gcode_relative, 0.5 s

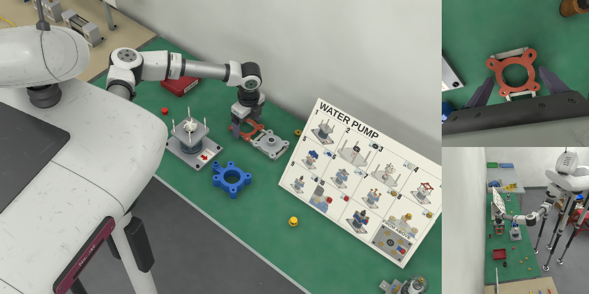R 772 -106 23, 0 1 -100, 96 -27 -1, 92. Base. Camera -206 -543 1250, 55 30 -78, 47 -88 -1

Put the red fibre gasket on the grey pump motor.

G91 G1 X-0.5 Y0.9 Z11.9 A0.0 B0.0 C0.0 S69.0
